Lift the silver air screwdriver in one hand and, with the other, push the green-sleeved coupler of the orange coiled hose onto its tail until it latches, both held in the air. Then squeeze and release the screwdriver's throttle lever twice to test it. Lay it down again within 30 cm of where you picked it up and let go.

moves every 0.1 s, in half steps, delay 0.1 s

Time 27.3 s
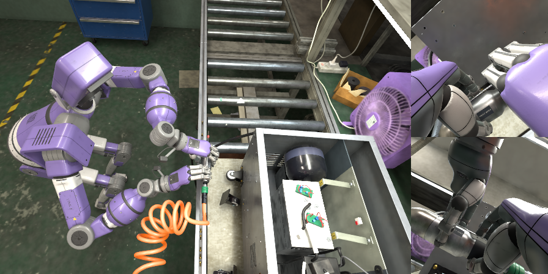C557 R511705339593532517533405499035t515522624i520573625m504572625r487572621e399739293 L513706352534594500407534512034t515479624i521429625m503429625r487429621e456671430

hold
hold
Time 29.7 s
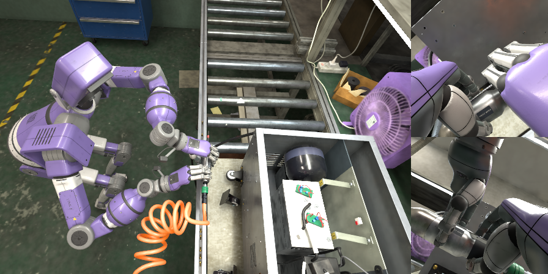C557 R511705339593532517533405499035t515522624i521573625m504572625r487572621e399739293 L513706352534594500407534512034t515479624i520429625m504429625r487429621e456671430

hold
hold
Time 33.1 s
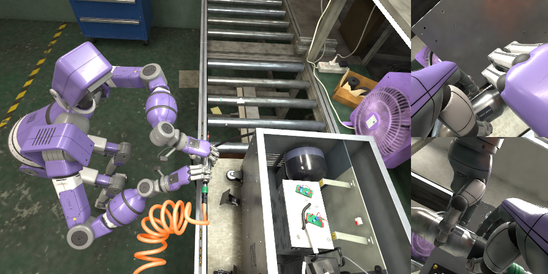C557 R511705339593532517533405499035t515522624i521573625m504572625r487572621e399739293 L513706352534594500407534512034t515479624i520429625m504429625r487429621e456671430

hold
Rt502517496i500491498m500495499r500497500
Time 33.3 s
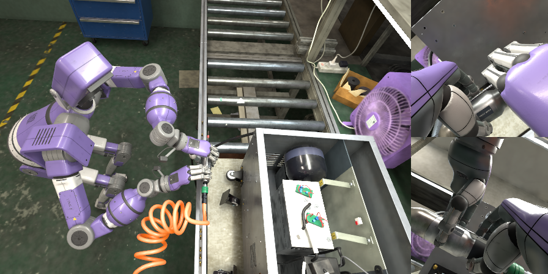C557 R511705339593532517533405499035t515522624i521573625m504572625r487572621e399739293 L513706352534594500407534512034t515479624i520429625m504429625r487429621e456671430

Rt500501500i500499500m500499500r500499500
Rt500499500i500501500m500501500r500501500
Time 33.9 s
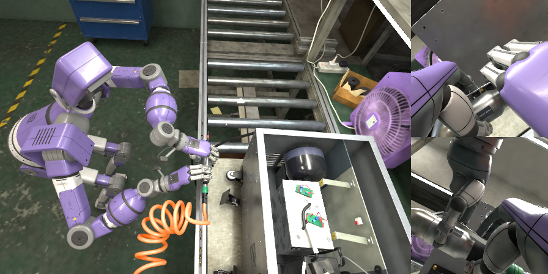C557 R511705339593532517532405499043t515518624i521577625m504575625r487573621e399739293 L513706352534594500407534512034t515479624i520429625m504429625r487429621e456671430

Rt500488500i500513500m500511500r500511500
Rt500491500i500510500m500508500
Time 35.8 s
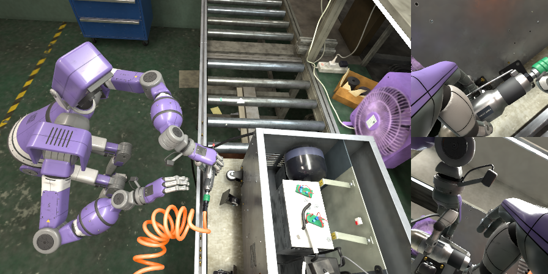C557 R488707327593532517532405499062t515508624i521585626m504585625r487586621e373736289 L517713346525597496405525520034t515479624i520429625m504429625r487429621e456676425

R428536459 L514544478499510507500t500463486
R428536459 L505544487499506503500e499522489
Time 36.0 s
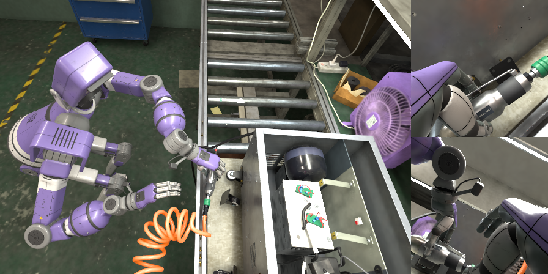C557 R481710323593532517532405499062t515508624i521585626m504585625r487586621e362739294 L519718343521598495405522524034t515478624i520429625m504429625r487429621e456679422

R428536461 L500534496e502514499
R427536462 L498526501e503512505
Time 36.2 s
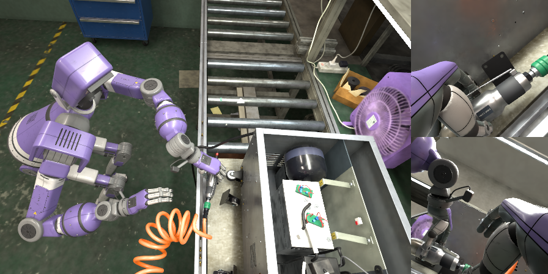C557 R473714319593532517532405499062t515508624i521585626m504585625r487586621e352741300 L519723342520598495406521525034t515478624i520429625m504429625r487429621e455682420

R443528469 L498514501e503510505
R470516483 L498508501e502504504
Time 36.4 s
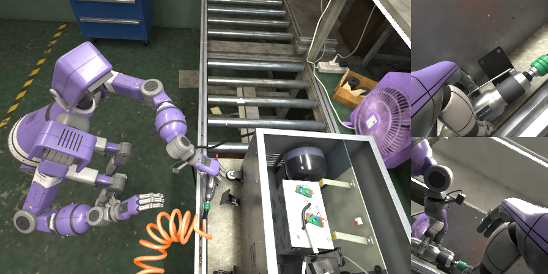C557 R466717315593532517532405499062t515508624i521585626m504585625r487586621e344743308 L519726342520598494406521525034t515478624i520429625m504429625r487429621e456684421

Le501500502
hold
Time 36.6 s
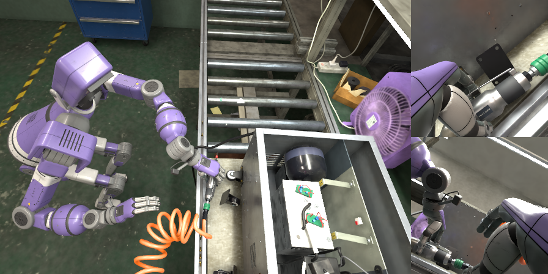C557 R464718314593532517532405499062t515508624i521585626m504585625r487586621e341744312 L519727342520598494406521525034t515478624i520429625m504429625r487429622e456685421

hold
hold
R498500501
R498500501
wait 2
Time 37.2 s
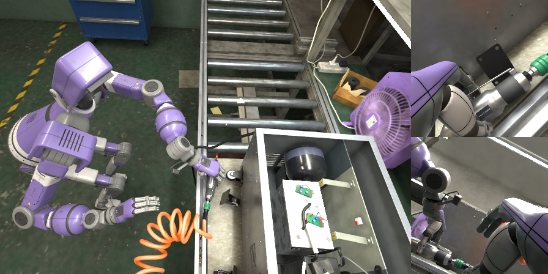C557 R464719314593532517532405499062t515508624i521585626m504585625r487586621e341744312 L519727342520598494406521525034t515478624i520429625m504429625r487429622e456685421

L498498501t499481495i501511497m500505499r500503499
Lt499500500i500501500m500501500r500501500
Lt500501500i500499500m500499500r500499500
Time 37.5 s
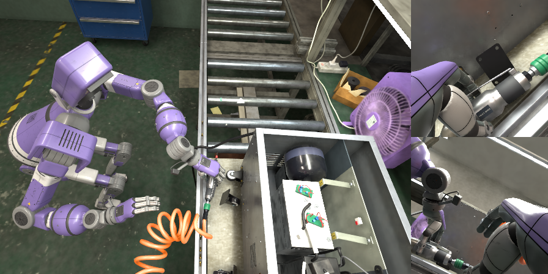C557 R464719314593532517532405499062t515508624i521585626m504585625r487586621e341744312 L519727342521598494406521525035t516479624i520428625m504428626r487429622e456685421

Lt499501500i499499500m500498500r500498500
Lt500500499i500499500m500498500r500497500
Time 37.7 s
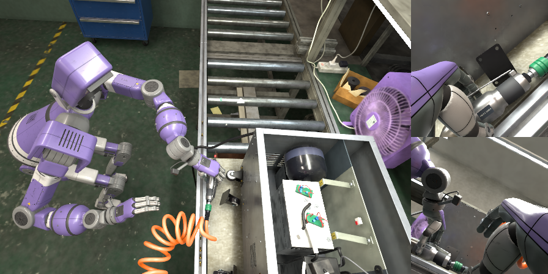C557 R464719314593532517532405499062t515508624i521585626m504585625r487586621e341744312 L519727342521598494406522526040t516482625i520426626m504428626r487428622e456685421

Lt499501500i500499500m500497500r500496500
Lt499507500i501493500m500492500r500492500
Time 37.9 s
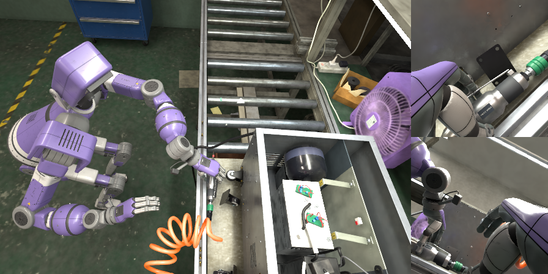C557 R464719314593532517532405499062t515508624i521585626m504585625r487586621e341744312 L519727342521598494406522526042t516483624i520425626m504426626r487426622e456685421

Lt499510500i501488500m500490500r500490500
Lt499507500m500493500
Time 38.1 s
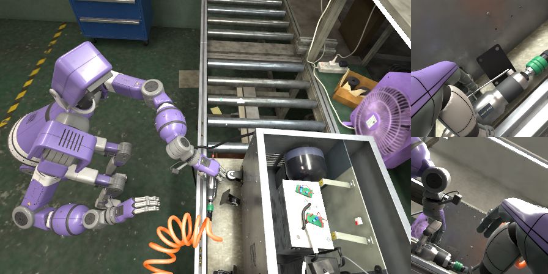C557 R464719314593532517532405499062t515508624i521585626m504585625r487586621e341744312 L519726342521598494406522526050t515486624i520421626m503421626r487421622e456684421

Lt500502500i500498500
hold
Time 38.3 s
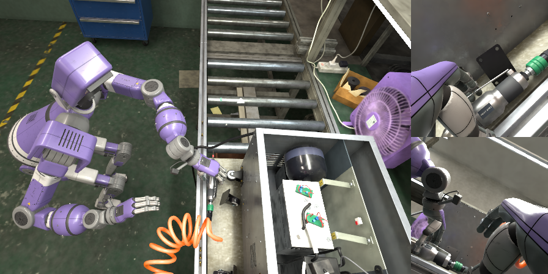C557 R464719314593532517532405499062t515508624i521585626m504585625r487586621e341744312 L519727342521598494406522526061t515491624i521413626m503417626r487416622e456684421

Li500503500r501500500
Lt500499500
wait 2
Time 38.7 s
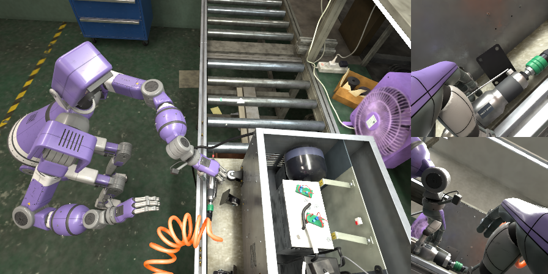C557 R464719314593532517532405499062t515508624i521585626m504585625r487586621e341744312 L519727342521598494406522526058t515490624i521416626m503417626r488416622e456685421

L500496500
L497480499
L494458501
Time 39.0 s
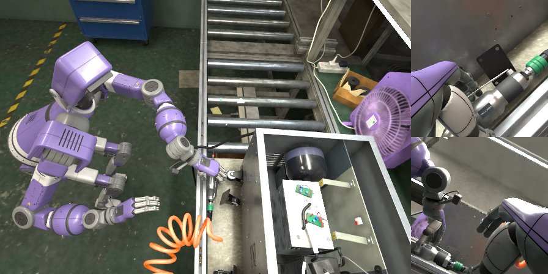C557 R464719314593532517532405499062t515508624i521585626m504585625r487586621e341744312 L519726342521598494406522526058t515490624i521416626m503417626r488416622e456684421

L486440504
L482434509499500498500e501456515
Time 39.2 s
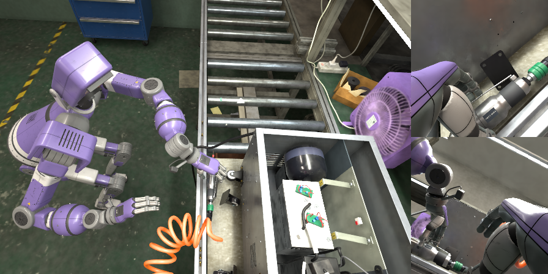C557 R464719314593532517532405499062t515508624i521585626m504585625r487586621e341744312 L518721342521598494406522526058t515490624i521416626m503417626r488416622e456683421

L475432516498500492500
L464430526497500484500
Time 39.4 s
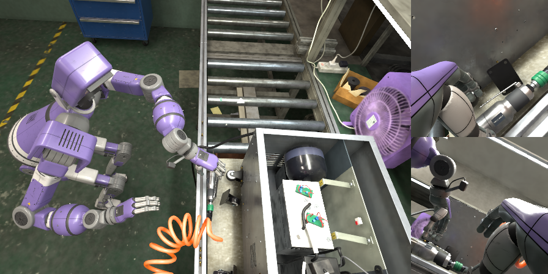C557 R464719314593532517532405499062t515508624i521585626m504585625r487586621e341744312 L516714343522597494406523526058t515490624i521416626m503417626r488416622e456679423

L453428536494500478500
L443426542493500475500
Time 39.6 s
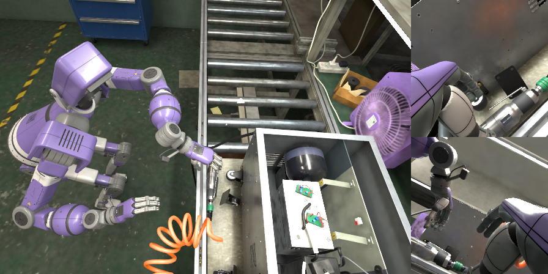C557 R464719314593532517532405499062t515508624i521585626m504585625r487586621e341744312 L512707346529596492408530525058t515490624i521416626m503417626r488416622e457674428

L451440536492500479500
L473468522497500488500
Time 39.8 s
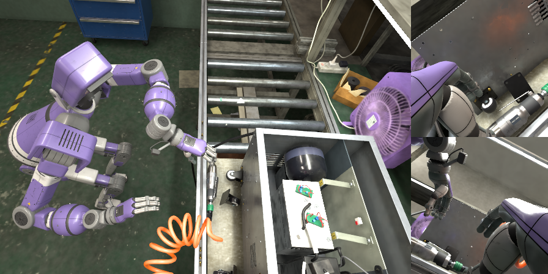C557 R464719314593532517532405499062t515508624i521585626m504585625r487586621e341744312 L507699350537592490411539524058t515490624i521416626m503417626r488416622e457670435

L494492505
hold
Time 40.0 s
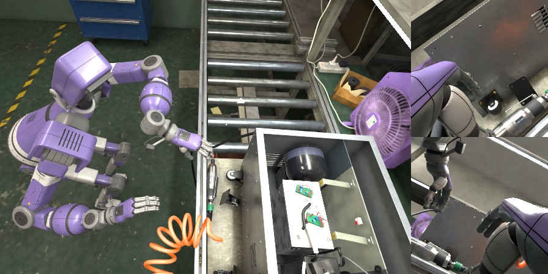C557 R464719314593532517532405499062t515508624i521585626m504585625r487586621e341744312 L505697352540591489412542524058t515490624i521416626m503417626r488416622e457668439

hold
hold
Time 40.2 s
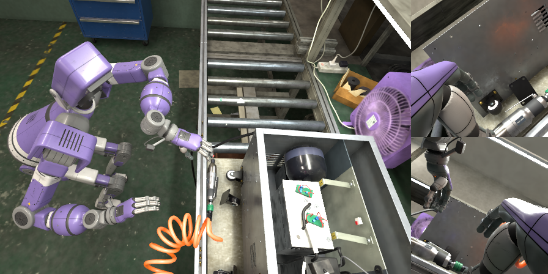C557 R464719314593532517532405499062t515508624i521585626m504585625r487586621e341744312 L505697352540591489412541524058t515490624i521416626m503417626r488416622e457668439

hold
L502502499
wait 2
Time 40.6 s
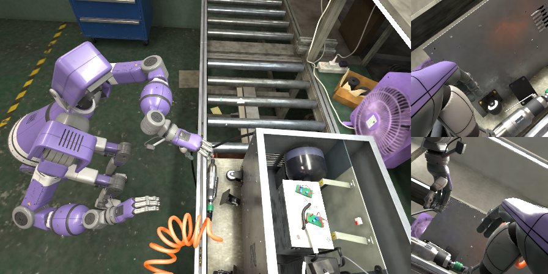C557 R464719314593532517532405499062t515508624i521585626m504585625r487586621e341744312 L505697352540591489412541524058t515490624i521416626m503417626r488416622e457668439

hold
hold
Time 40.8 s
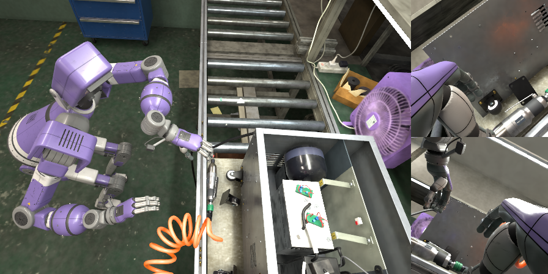C557 R464719314593532517532405499062t515508624i521585626m504585625r487586621e341744312 L505697352540591489412541524058t515490624i521416626m503417626r488416622e457668439

hold
hold
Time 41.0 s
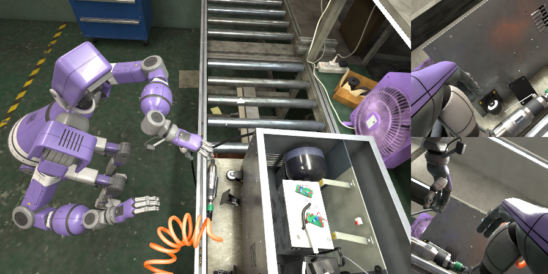C557 R464719314593532517532405499062t515508624i521585626m504585625r487586621e341744312 L505697352540591489412541524058t515490624i521416626m503417626r488416622e457668439

hold
hold
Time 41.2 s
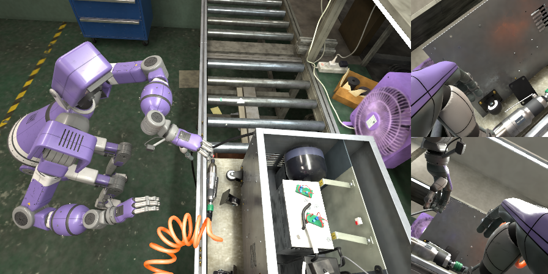C557 R464719314593532517532405499062t515508624i521585626m504585625r487586621e341744312 L505697352540591489412541524058t515490624i521416626m503417626r488416622e457668439

hold
hold
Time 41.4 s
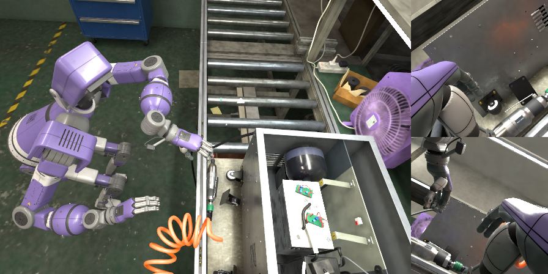C557 R464719314593532517532405499062t515508624i521585626m504585625r487586621e341744312 L505697352540591489412541524058t515490624i521416626m503417626r488416622e457668439

done
